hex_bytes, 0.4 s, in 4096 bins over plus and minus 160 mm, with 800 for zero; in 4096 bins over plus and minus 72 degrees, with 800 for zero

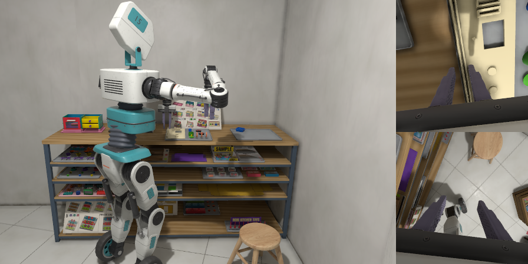R 73 325 1600, 0 100 0, 36 0 -93, 70. L -219 500 2010, -1 100 0, 100 1 4, 30. Base. Camera 565, 1 26 97, 100 -2 0

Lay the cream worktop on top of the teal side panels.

80080080080080080073881280881A800800800C43800800800
